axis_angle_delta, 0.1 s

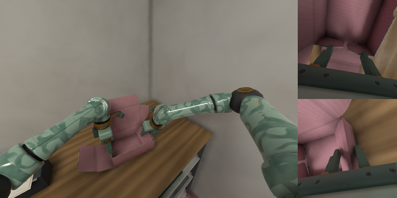R 563 -232 47, 46 22 -86, 0 -97 -25, 37. L 554 -31 79, -1 0 -100, -100 -1 1, 69. Base. Camera 174 -44 484, 79 -42 -44, -47 -88 0

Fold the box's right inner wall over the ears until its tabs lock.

right position: 0.2 -0.1 -1.3; rotation: -1.00 -0.09 0.00 7.2; gripper: 2.7
left position: 0.0 0.0 -1.0; rotation: 0.60 0.65 0.47 0.2; gripper: 6.9
base: 0.0 0.0 0.0
